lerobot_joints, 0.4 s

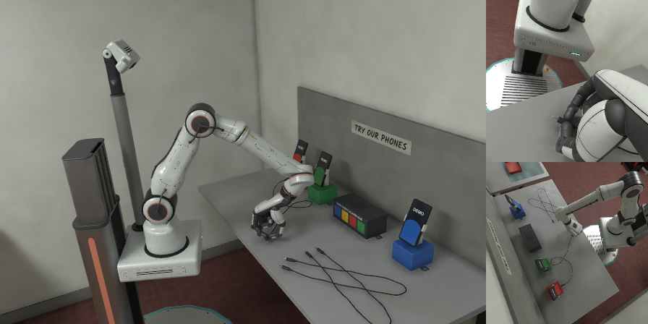R joints 1 25 106 -139 -99 58, 452 6 810, -2 -14 -99, -86 51 -6, 0, tips 25 53 154, 27 77 156, 9 64 89, -14 60 80, -31 59 72. Torso joints 419. Base. Camera 348 -1333 1697, 2 92 -38, 100 -5 -7
{"j1.pos": 0.8, "j2.pos": 24.9, "j3.pos": 105.9, "j4.pos": -139.1, "j5.pos": -98.6, "j6.pos": 58.0, "grip.pos": 0, "thumb_x.pos": 24.5, "thumb_y.pos": 53.0, "thumb_z.pos": 153.9, "index_x.pos": 26.6, "index_y.pos": 77.3, "index_z.pos": 156.3, "middle_x.pos": 9.3, "middle_y.pos": 64.4, "middle_z.pos": 88.8, "ring_x.pos": -14.0, "ring_y.pos": 60.0, "ring_z.pos": 79.8, "little_x.pos": -30.9, "little_y.pos": 59.2, "little_z.pos": 72.2, "t1.pos": 418.6, "forward.pos": 0.0, "left.pos": 0.0, "turn_left.pos": 0.0}

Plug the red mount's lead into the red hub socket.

{"j1.pos": 6.6, "j2.pos": 16.9, "j3.pos": 111.6, "j4.pos": -133.9, "j5.pos": -87.1, "j6.pos": 62.8, "grip.pos": 0, "thumb_x.pos": 27.3, "thumb_y.pos": 72.0, "thumb_z.pos": 143.8, "index_x.pos": 30.2, "index_y.pos": 58.5, "index_z.pos": 144.9, "middle_x.pos": 9.3, "middle_y.pos": 64.5, "middle_z.pos": 88.7, "ring_x.pos": -15.0, "ring_y.pos": 61.8, "ring_z.pos": 78.8, "little_x.pos": -30.3, "little_y.pos": 59.2, "little_z.pos": 72.0, "t1.pos": 418.6, "forward.pos": 0.1, "left.pos": 0.0, "turn_left.pos": 0.0}
